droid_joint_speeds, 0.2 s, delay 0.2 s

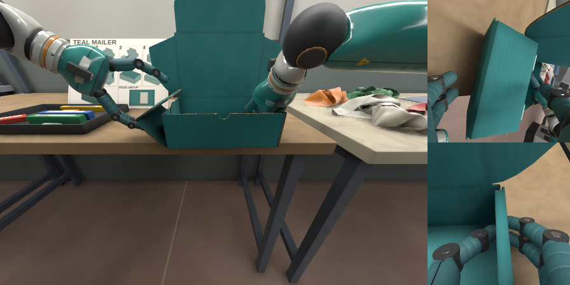R joints 77 53 -60 116 -155 81 -13, 597 -133 832, 73 0 -69, 2 -100 1, 6, tips 0 -9 144, 12 14 146, -12 14 146. L joints 98 87 -92 114 -38 18 -63, 529 150 888, 34 -75 -57, 20 -53 82, 105, tips 0 61 146, 12 -60 147, -12 -60 147. Torso joints 404. Base. Head 0 28. Camera 189 0 960, 88 0 -47, 0 -100 0

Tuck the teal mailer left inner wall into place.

[0.00, 0.00, 0.00, 0.00, 0.00, 0.00, 0.00, 1.00, 0.000, 0.000, 0.000, 0.000, 0.000, 0.000, 0.000, 0.000, 0.000, -0.48, -0.31, 0.56, -0.52, 0.34, 0.29, -0.63, 0.28, 0.000, -0.037, -0.002, 0.000, 0.058, -0.002, 0.000, 0.055, -0.002, 0.000, 0.000, 0.000, 0.00, 0.00, 0.00]
